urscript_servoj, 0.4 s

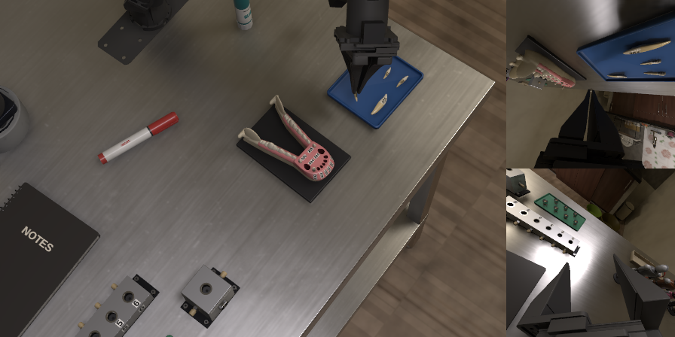R joints -46 -68 164 37 48 106, 275 -311 130, 86 8 -51, 41 -70 58, 75. L joints -23 18 102 50 46 -64, 429 360 61, 39 -59 -70, 74 66 -14, 4. Camera 749 -150 1166, -30 26 -92, 78 62 -8
servoj([-0.7946, -1.1916, 2.8622, 0.6510, 0.8340, 1.8433]) # right
rq_move(0) # right
servoj([-0.4067, 0.3120, 1.7874, 0.8663, 0.7943, -1.1187]) # left
rq_move(241) # left

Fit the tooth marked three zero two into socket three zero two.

servoj([-0.3636, 0.4102, 1.6059, 1.0002, 0.8100, -0.6662]) # left
rq_move(245) # left
